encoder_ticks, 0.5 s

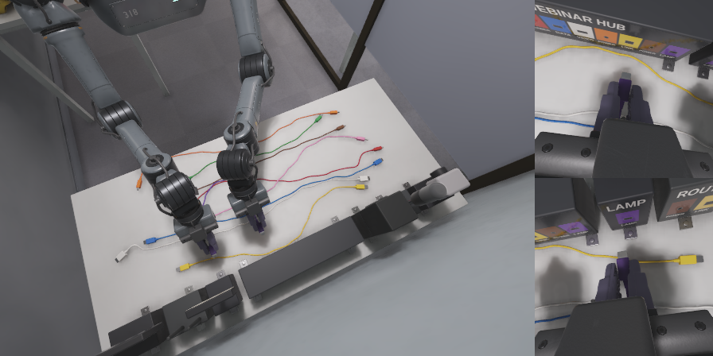R joints 37 -1 -17 78 1 -80 16, 712 -130 97, 57 0 -82, 0 -100 0, 15. L joints 44 -5 -32 68 -1 -79 34, 711 15 101, 57 1 -82, 2 -100 0, 15. Torso joints 367. Base. Camera 821 -20 794, -30 16 -94, 42 91 2
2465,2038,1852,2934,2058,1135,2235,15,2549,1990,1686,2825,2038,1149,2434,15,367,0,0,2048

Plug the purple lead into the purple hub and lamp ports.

2466,2037,1849,2933,2060,1136,2237,0,2548,1993,1688,2828,2037,1148,2432,0,367,0,-70,2050
